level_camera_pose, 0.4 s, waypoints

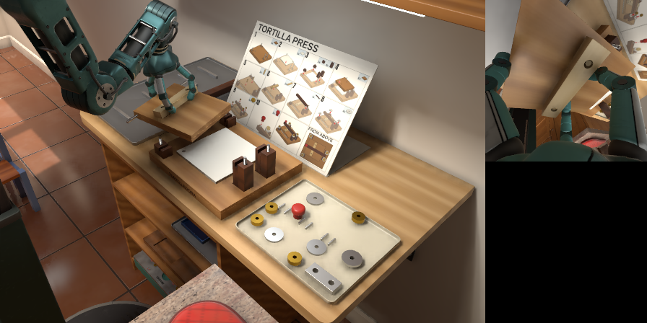R -193 601 1055, 27 96 -10, 77 -28 -57, 100, tips 0 -92 146, 36 21 152, -36 21 152. Base. Camera 723, -1 61 79, 100 1 0
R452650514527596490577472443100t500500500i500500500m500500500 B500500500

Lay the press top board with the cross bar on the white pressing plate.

R473651492520596479563471428085t500553507i470482487m530482487
